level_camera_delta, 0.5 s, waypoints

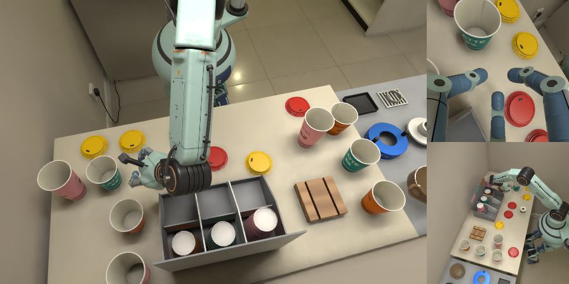R -188 676 291, -56 74 38, 64 9 76, 30, tips 0 -23 146, 20 11 147, -20 12 146. Base. Camera 823, 0 88 48, 100 0 0

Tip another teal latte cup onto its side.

R415514537512492524501i500501499m500500501 B500500500
